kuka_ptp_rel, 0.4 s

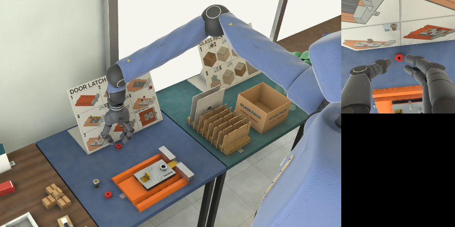R joints 101 22 -126 83 -60 14 -89, 874 -152 57, -1 -1 -100, -49 -87 1, 32, tips 0 -28 177, 15 27 178, -15 27 178. Torso joints 785. Base. Camera 73 862 1283, 37 -68 -64, -85 -52 7

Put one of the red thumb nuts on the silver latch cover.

PTP_REL {A1 -0.21, A2 -0.08, A3 -0.04, A4 -0.19, A5 0.10, A6 -0.08, A7 -0.07}
GRIP(32.1)
